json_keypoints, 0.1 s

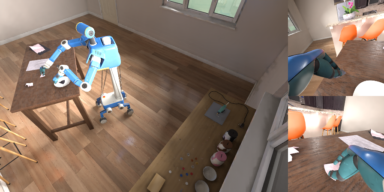R 805 -202 24, 45 33 -83, 58 -81 -1, 13, tips 15 27 125, 15 67 125, 6 43 74. L 582 192 151, 34 -34 -88, -71 -71 0, 0, tips 16 -40 126, 16 -54 126, 6 -44 67. Base. Camera 98 1744 1362, -24 -61 -76, -93 37 0
{"right": {"points": [751.5, -241.3, 124.2, 795.4, -188.6, 24.3, 814.7, -215.5, 24.1], "thumb": [14.7, 26.9, 124.6], "index": [15.4, 66.7, 125.4], "middle": [6.4, 43.4, 74.2]}, "left": {"points": [541.0, 232.6, 255.8, 574.9, 184.4, 150.8, 589.1, 198.6, 150.8], "thumb": [15.8, -39.7, 125.6], "index": [16.1, -54.2, 126.1], "middle": [6.1, -44.3, 67.4]}, "base": [0.0, 0.0, 0.000]}

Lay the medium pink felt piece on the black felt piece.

{"right": {"points": [750.7, -241.1, 123.5, 794.6, -188.3, 23.7, 814.0, -215.3, 23.5], "thumb": [14.9, 26.8, 124.6], "index": [15.3, 67.2, 125.4], "middle": [6.3, 43.9, 73.7]}, "left": {"points": [541.2, 232.7, 255.7, 575.1, 184.5, 150.7, 589.3, 198.7, 150.7], "thumb": [15.1, -48.2, 123.0], "index": [17.2, -45.4, 123.1], "middle": [6.1, -44.3, 66.7]}, "base": [0.0, -0.1, 0.000]}
